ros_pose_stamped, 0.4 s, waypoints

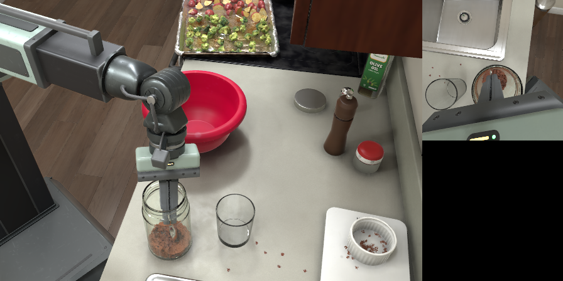R 705 137 115, 21 -24 -95, -58 -81 8, 1. Camera 1102 -145 821, -49 49 -72, 71 70 0
pose: {position: {x: 0.7046, y: 0.1372, z: 0.1147}, orientation: {x: 0.942, y: -0.293, z: 0.137, w: 0.086}}
gripper: {position: 0.0014}

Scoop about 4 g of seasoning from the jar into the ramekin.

pose: {position: {x: 0.6936, y: 0.1276, z: 0.1128}, orientation: {x: 0.948, y: -0.283, z: 0.073, w: 0.129}}
gripper: {position: 0.0000}
